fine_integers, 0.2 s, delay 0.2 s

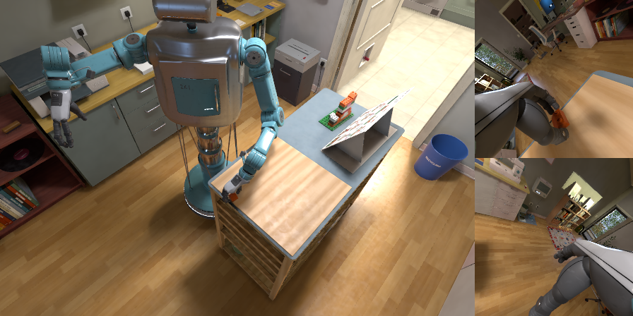R 476 -318 442, 0 0 -100, 100 0 0, 96, tips 15 -12 123, 21 106 124, 4 106 125. L 444 180 28, 0 0 -100, -66 75 0, 40, tips 15 -19 124, 23 -74 125, 6 -74 125. Base. Camera 1047 257 1099, -60 -5 -80, -8 100 -1
47574,-31795,44185,-22201,-22186,-2,9600,1503,-1192,12311,2122,10563,12425,404,10616,12531,44375,18031,2781,11039,-29388,53,3982,1525,-1933,12432,2343,-7423,12515,599,-7407,12511,0,0,0

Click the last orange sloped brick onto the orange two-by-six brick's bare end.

47592,-31808,44179,-22201,-22187,-3,9600,1501,-1189,12312,2123,10560,12426,403,10614,12531,44371,18040,2271,11049,-29400,48,2710,1529,-2447,12434,2343,-6753,12516,597,-6581,12511,13,-11,0
